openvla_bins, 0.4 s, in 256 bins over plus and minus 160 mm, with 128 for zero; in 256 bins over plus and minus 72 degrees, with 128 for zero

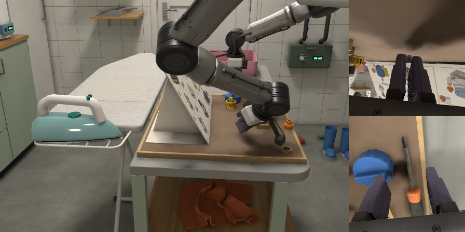R 238 -137 1498, 1 93 37, 11 -37 92, 50. L 214 30 1175, -38 45 81, -83 22 -51, 8. Base. Camera 523, -1 -93 -38

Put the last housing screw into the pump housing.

128 128 128 128 128 128 136 128 107 138 106 108 96 1 128 128 128
